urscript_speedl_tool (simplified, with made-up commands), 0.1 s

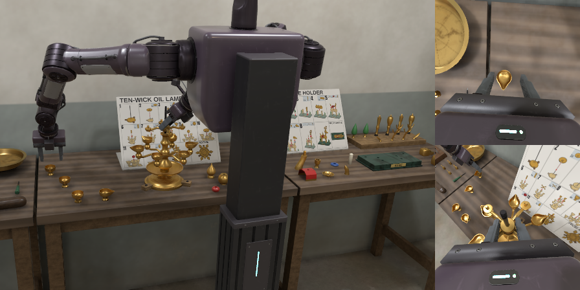R -160 526 1579, -61 74 29, 43 0 90, 34. L -591 684 1595, -11 93 36, 96 0 29, 57. Base. Camera 1536, 2 35 94, 100 -6 0

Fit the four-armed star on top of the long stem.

right: speedl(in_tool([-0.022, 0.000, 0.023, 0.00, 0.00, 0.00]), a=5)
right: rq_move(205)
left: speedl(in_tool([0.000, 0.000, 0.000, 0.00, 0.00, 0.00]), a=5)
left: rq_move(123)
set_base([0.000, 0.000, 0.00])
